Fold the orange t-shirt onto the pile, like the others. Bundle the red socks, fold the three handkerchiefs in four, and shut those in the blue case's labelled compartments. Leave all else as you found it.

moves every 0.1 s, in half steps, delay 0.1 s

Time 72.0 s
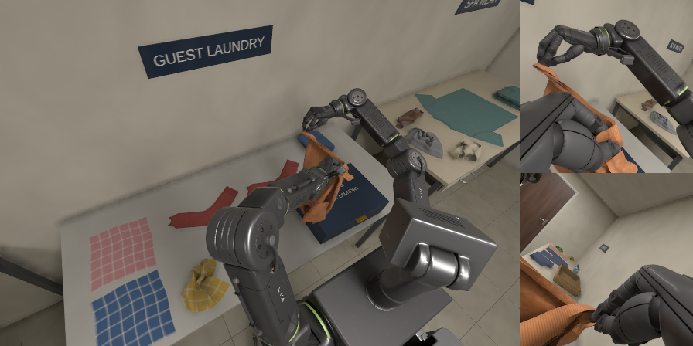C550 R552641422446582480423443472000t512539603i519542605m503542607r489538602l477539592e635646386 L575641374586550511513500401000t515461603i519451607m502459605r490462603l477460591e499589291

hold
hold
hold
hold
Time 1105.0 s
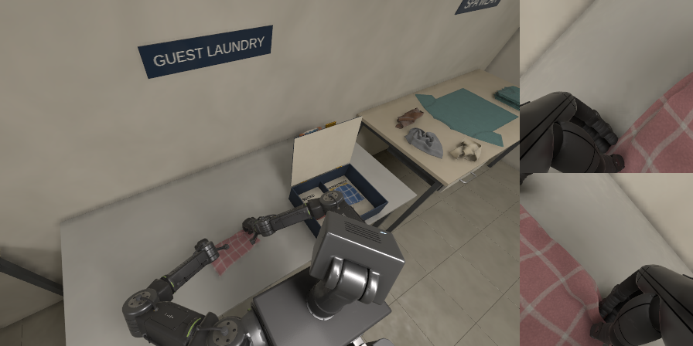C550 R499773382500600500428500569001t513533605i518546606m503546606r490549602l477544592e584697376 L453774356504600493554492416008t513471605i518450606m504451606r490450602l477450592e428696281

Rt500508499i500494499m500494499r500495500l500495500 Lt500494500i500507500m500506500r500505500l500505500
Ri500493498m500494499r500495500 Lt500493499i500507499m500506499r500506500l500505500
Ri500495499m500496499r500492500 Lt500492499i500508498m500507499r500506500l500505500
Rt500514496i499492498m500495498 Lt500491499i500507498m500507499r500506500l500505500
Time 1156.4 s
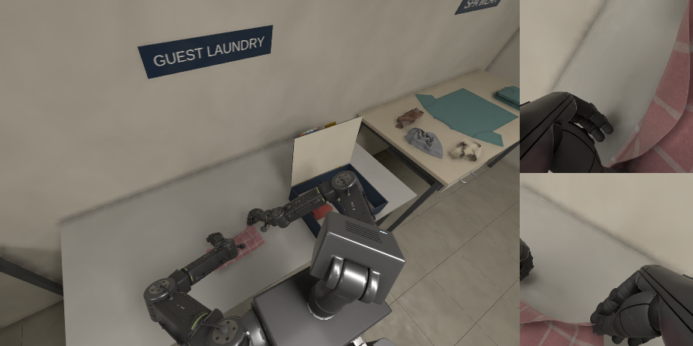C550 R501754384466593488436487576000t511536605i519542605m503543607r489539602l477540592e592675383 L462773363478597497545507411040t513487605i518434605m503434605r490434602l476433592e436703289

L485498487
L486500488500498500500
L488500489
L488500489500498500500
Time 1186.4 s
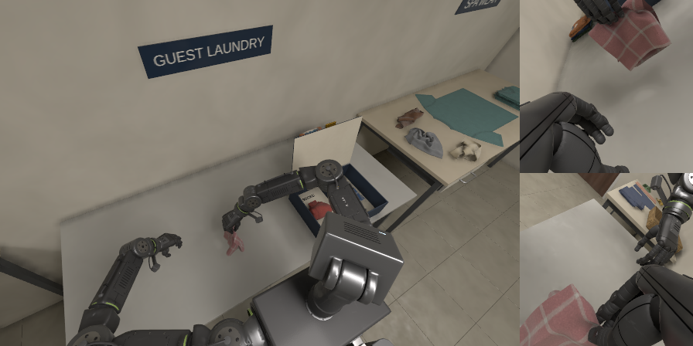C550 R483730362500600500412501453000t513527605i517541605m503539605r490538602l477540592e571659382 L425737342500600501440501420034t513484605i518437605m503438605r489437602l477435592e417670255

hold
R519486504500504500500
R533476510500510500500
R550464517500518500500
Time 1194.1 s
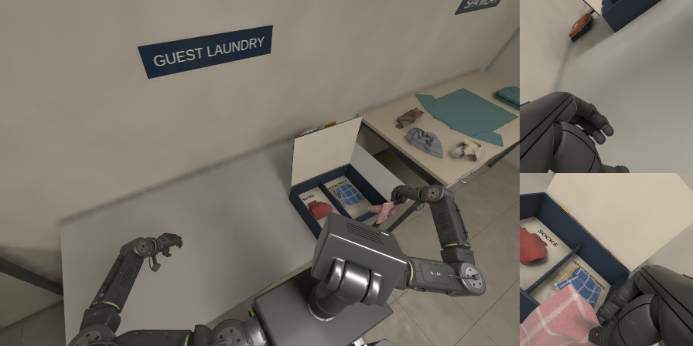C550 R662717394499600503453497588000t513528605i517541605m503540606r490538602l477540592e661681302 L425737342500600500440501420034t513484605i518437605m503438605r489437602l477435592e417670256

R519546463
R513552473495500497500
R506554485
R500554496
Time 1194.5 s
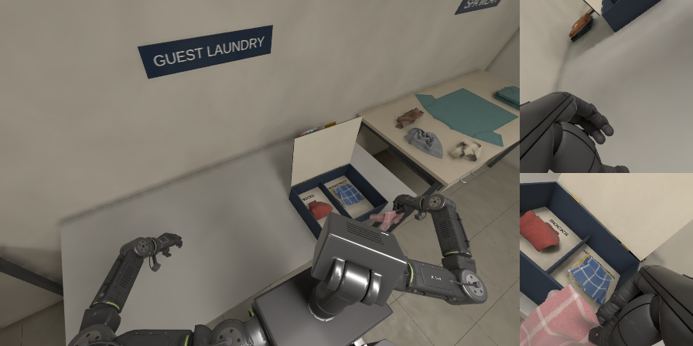C550 R665726389500600500453500588000t513528605i517541605m503540606r490538602l477540592e660683298 L425737342500600500440501420034t513484605i518437605m503438605r489437602l477435592e417670256

R493550508
R490546517
R486538524
R483530529499500497500
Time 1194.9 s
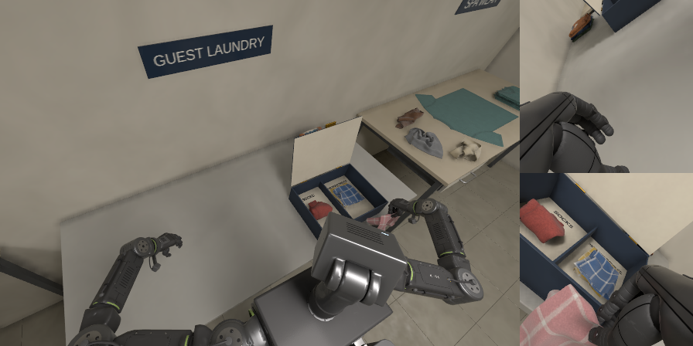C550 R664734391501600499453501588000t513528605i517541605m503540606r490538602l477540592e660685301 L425737343500600500440501420034t513484605i518437605m503438605r489437602l477435592e417670256

R480520535e500506532
R479514536500500496500
R477510540500500496500
R477510540
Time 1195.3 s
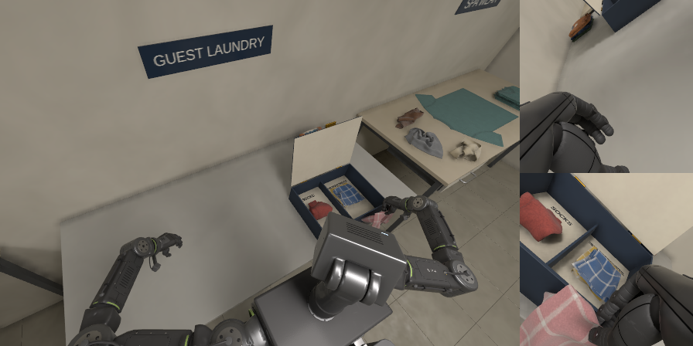C550 R660738398503600499453502588000t513528605i517541605m503540606r490538602l477540592e660685307 L425737343500600500440500420034t513484605i518437605m503438605r489437602l477435592e417670256

R477508540499502497500
R478508538499502497500
R477508535499502495500
R477508535
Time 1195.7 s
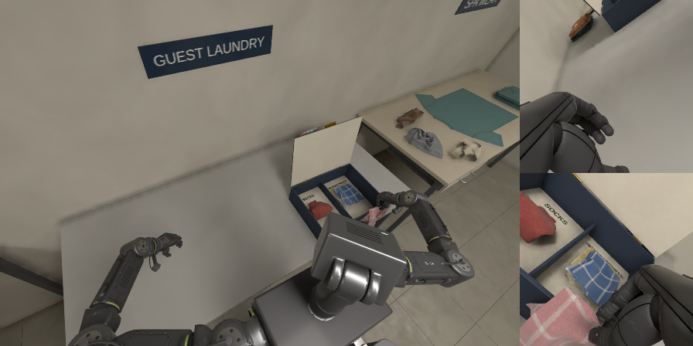C550 R656740406505600498454504589000t513528605i517541605m503540606r490538602l477540592e660684314 L425737343500600500440500420034t513484605i518437605m503438605r489437602l477435592e417670256

R479506536500500496500
R479506536500500496500e495494541
R480506535
R480506530498502496500
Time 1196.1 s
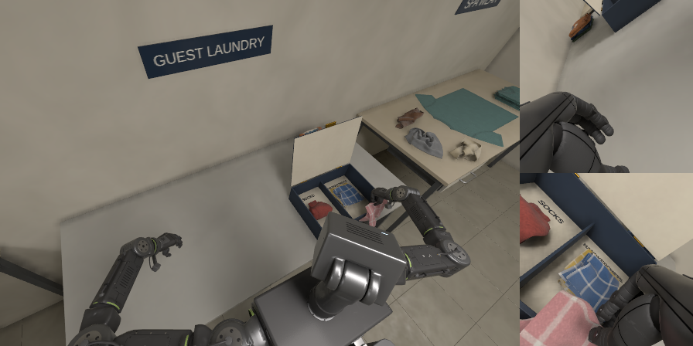C550 R653741411507600497454506589000t513528605i517541605m503540606r490538602l477540592e660682320 L425737343500600500440500420034t513484605i518437605m503438605r489437602l477435592e417670256

R484506528
R486504524499502497500
hold
R495498504501500498500
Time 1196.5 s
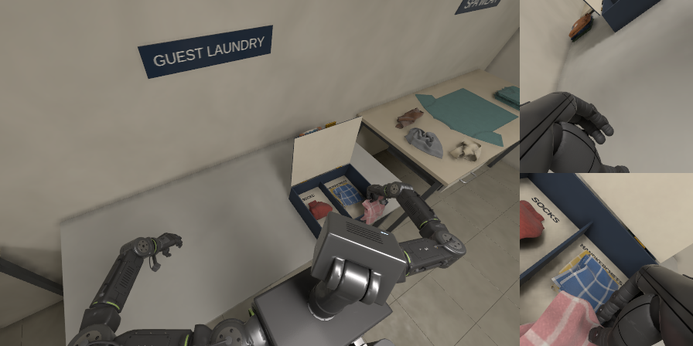C550 R650743417509600496455508589000t513528605i517541605m503540606r490538602l477540592e659680326 L425737343500600500440500420034t513484605i518437605m503438605r489437602l477435592e417670256

R498498499
hold
hold
hold
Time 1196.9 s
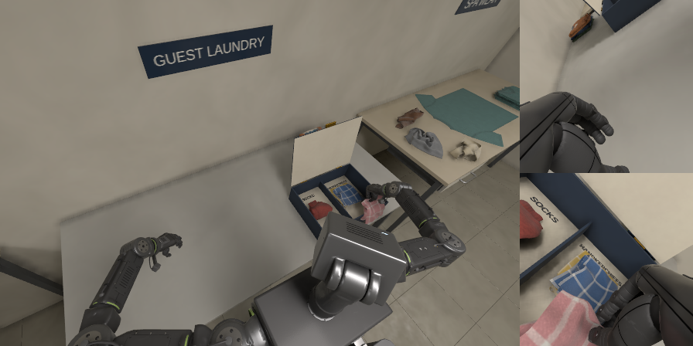C550 R650742417509599496455508589000t513528605i517541605m503540606r490538602l477540592e659679327 L425737342500600500440501420034t513484605i518437605m503438605r489437602l477435592e417670256

hold
hold
R496504502
R493510508
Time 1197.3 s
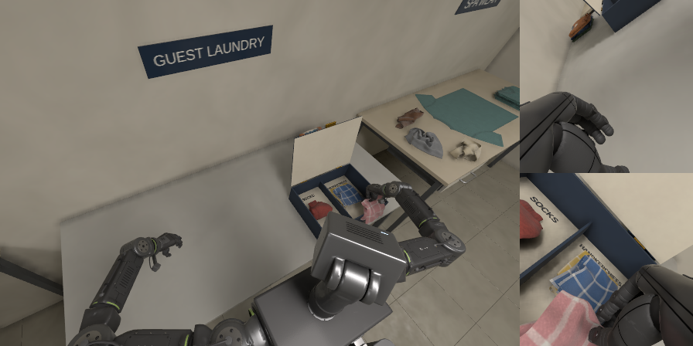C550 R650743417509599496455508589000t513528605i517541605m503540606r490538602l477540592e659679327 L425737343500600500440500420034t513484605i518437605m503438605r489437602l477435592e417670256

R489514515501500498500
R489518519
R487518522500500496500e491472543
R487520522e489460551
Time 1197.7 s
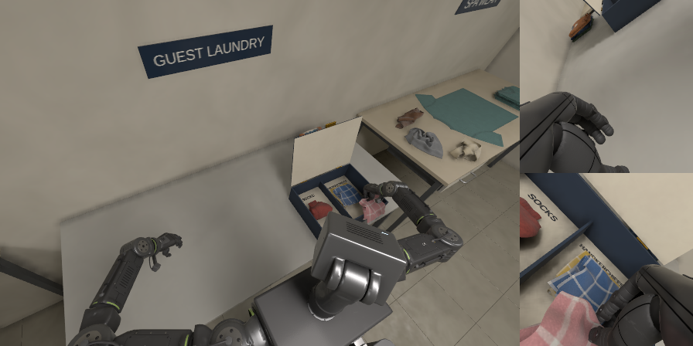C550 R648746421510599496455508589000t513528605i517541605m503540606r490538602l477540592e658677332 L425737343500600500440500420034t513484605i518437605m503438605r489437602l477435592e417670256

R487522522500502496500e486452556
R487522522e481452556
R484520523499502497500
R483520525499500497500
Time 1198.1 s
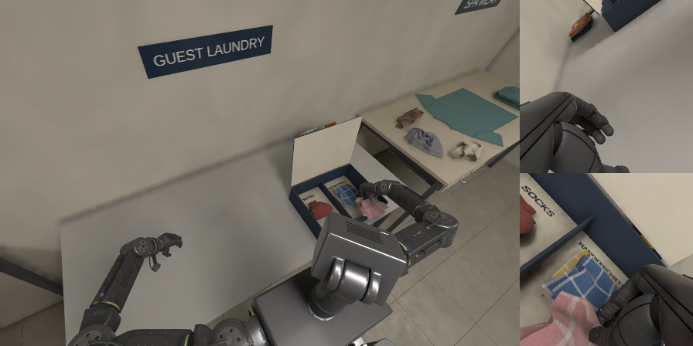C550 R646750425512599495456510589000t513528605i517541605m503540606r490538602l477540592e655669342 L425737343500600500440500420034t513484605i518437605m503438605r489437602l477435592e417670256

R483518525500500496500
R485518526500500496500
R484516528
R484514528498500499500e464498546
